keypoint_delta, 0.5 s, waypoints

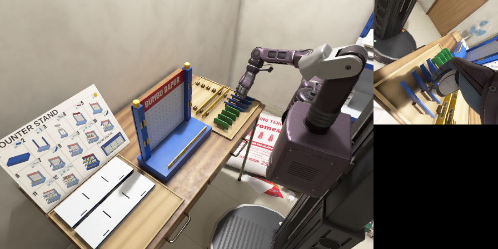R 298 796 989, -11 99 8, -46 2 -89, 15, tips 12 26 105, 17 53 105, 4 53 106, -11 53 102, -23 54 92. Base. Camera 873, 0 72 70, 100 0 0

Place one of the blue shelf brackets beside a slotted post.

R499540501499500496503500504t500501500i501500500m500499500r500500500l500500500
